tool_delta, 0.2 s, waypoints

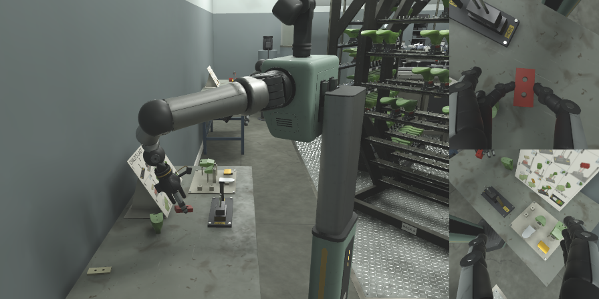R 48 441 1778, -44 78 -44, -71 -1 70, 126, tips 0 -75 145, 23 74 147, 0 74 147, -23 74 147. L -164 633 1222, 37 92 12, 34 -1 -94, 26, tips 0 23 144, 23 -78 145, 0 -21 146, -23 -78 145. Base. Camera 773, 0 32 95, 100 1 0

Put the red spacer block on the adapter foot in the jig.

R500500500 L532479511512503473485t500476490i500500500m500535482r500500500 B500500500
